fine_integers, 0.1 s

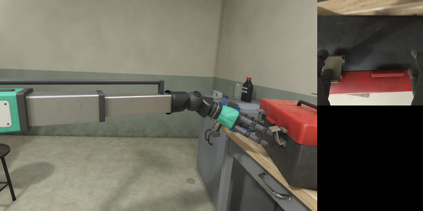R 269 -1006 101, -24 -91 -34, 97 -26 -1, 126, tips 18 -74 147, 18 74 147, -18 74 146, -18 -74 147. Camera -313 -613 308, 97 -7 -22, -6 -100 4
26915,-100556,10062,16812,12981,-11851,12610,1842,-7385,14667,1842,7368,14672,-1842,7425,14649,-1842,-7370,14671

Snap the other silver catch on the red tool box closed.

26581,-101571,10795,16573,12860,-12097,12610,1842,-7381,14669,1842,7362,14675,-1842,7362,14674,-1842,-7362,14674
